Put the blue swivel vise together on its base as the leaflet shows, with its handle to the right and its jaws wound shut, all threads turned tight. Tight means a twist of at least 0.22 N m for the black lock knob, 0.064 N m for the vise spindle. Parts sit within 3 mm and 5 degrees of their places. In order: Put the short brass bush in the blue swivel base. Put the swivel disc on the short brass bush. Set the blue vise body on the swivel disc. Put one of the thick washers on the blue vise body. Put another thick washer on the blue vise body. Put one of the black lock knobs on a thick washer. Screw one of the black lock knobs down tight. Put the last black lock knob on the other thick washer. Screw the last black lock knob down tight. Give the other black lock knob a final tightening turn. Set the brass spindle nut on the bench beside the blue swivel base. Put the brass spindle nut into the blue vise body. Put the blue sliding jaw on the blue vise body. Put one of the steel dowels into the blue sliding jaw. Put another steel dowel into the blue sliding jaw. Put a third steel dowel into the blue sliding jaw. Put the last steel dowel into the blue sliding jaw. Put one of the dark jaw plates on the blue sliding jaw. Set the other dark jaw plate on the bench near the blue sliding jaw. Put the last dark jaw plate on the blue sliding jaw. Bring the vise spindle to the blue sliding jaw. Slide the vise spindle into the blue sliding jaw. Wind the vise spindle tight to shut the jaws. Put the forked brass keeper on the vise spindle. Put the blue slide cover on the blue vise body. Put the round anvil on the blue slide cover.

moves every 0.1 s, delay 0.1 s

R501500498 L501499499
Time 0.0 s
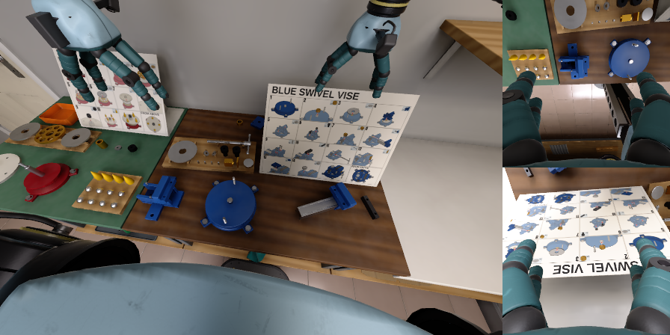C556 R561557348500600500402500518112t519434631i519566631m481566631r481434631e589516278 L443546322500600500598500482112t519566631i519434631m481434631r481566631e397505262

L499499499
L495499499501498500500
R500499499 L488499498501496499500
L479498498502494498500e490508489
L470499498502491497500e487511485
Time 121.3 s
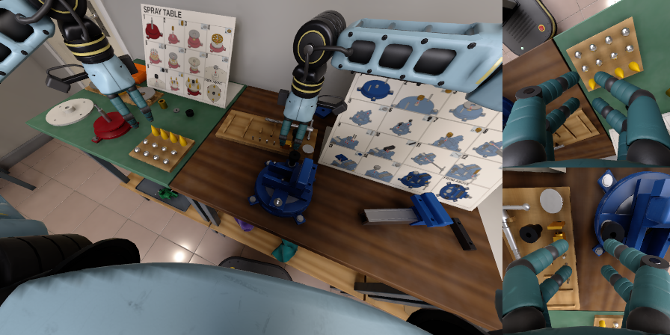C556 R531584334500600499465499406039t518472631i519528631m481527631r481473631e589524283 L433568333500600500434500575016t519517631i519484631m481484631r481516631e386543280

R516509551501503500500
R513512543502503500500
R510515532
R507518519502502500500
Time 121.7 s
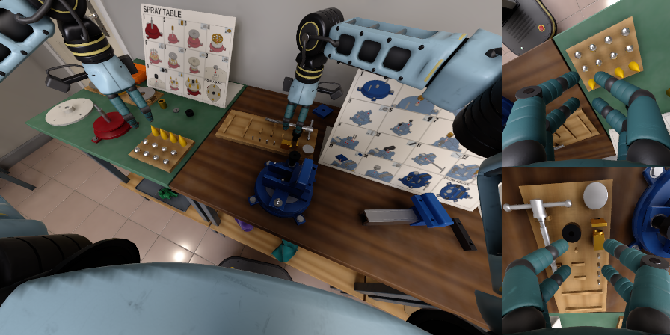C556 R535587350499600499462499407040t518472631i519528631m481528631r481472631e581530288 L433569333500600500434500575016t519517631i519484631m481484631r481516631e386543279

R504519509
R502513503
hold
hold
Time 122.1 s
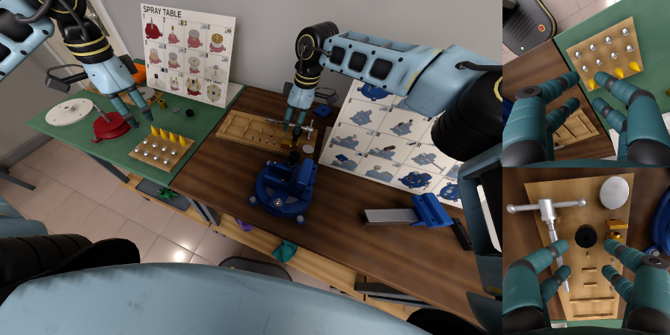C556 R537593355499600500461500408040t518472631i519528631m481528631r481472631e578534290 L433568333500600500434500575016t519517631i519484631m481484631r481516631e386543279

hold
hold
R501506498
R501513498
R501518498500500499500
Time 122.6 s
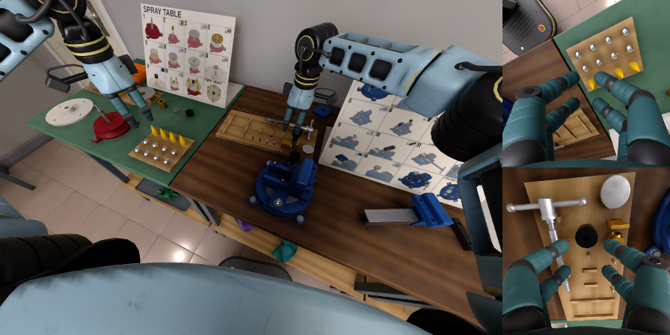C556 R537594355499600500461500408040t518472631i519528631m481528631r481472631e578534290 L433568333500600500434500575016t519517631i519484631m481484631r481516631e386543279

R500518499t500506500i500495500m500494500r500506500
R500512498t500502500i500498500m500497500r500503500
Rt500506498i500491498m500491498r500510498
Rt500505500i500496500m500495500r500505500
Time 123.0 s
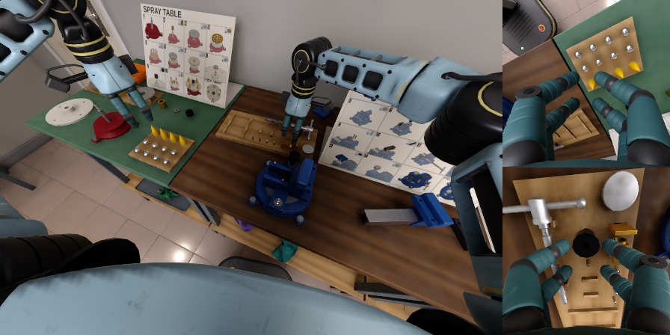C556 R537600355500600500461500408034t518475631i519525631m481525631r481475631e578537291 L433569333500600500434500575016t519517631i519484631m481484631r481516631e386543279

Rr500505500
Rt500498501i500502501m500497501r500503501
Rt500502499i500496499m500497499r500504499
Rt500507497i500487496m500490496r500511496
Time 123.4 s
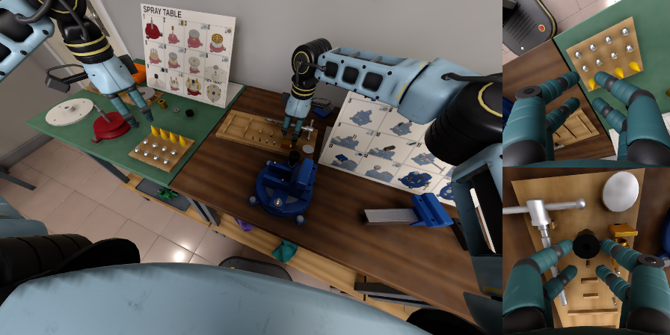C556 R537600355500600500461500408030t518477631i519523631m481519631r481481631e578537291 L433568333500600500434500575016t519517631i519484631m481484631r481516631e386543279

R501500499t500514495i500479493m500482493r500518492
Rr500517493
R501498499t500513496r500511496
R500490499r500505498
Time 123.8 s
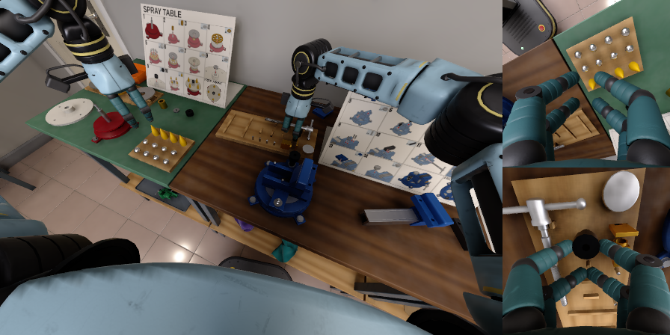C556 R537601355500600500461500408025t518479630i519520630m481507626r481494626e578537291 L433568333500600500434500575016t519517631i519484631m481484631r481516631e386543279

R500480498500499500500
R499467492500496500500i500481493
R497459484500490500500
R493462469500481500500
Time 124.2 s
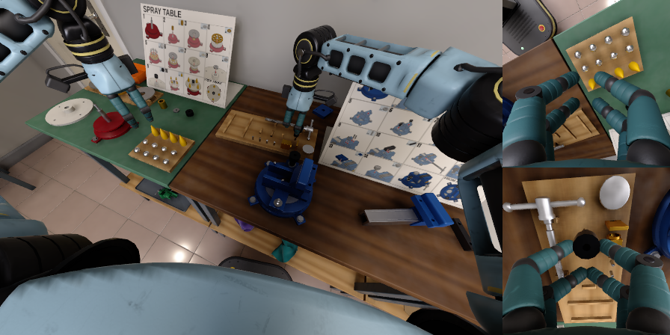C556 R536593354500600500464500407025t518480630i519521631m481507626r481494626e579534290 L433569333500600500434500575016t519517631i519484631m481484631r481516631e386543279

R489470456500473500500e521478486
R487477448499468500500e522481485
R486480446499465500500e520484485
R486480446499465500500
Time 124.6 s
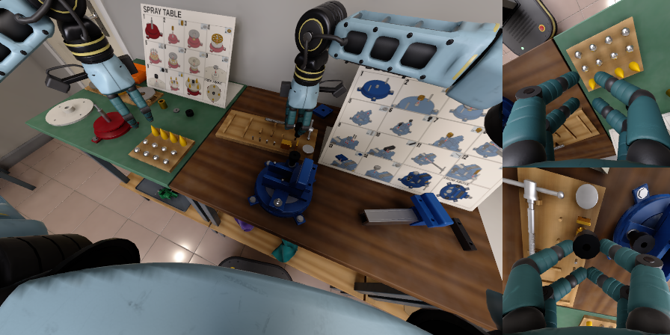C556 R532582339500600501496501400025t518480630i519521631m481507626r481494626e586526285 L433568333500600500434500575016t519517631i519484631m481484631r481516631e386543280

R486480446499465500500
R486480445499465500500
R486481445498465500500
R486481445498465500500
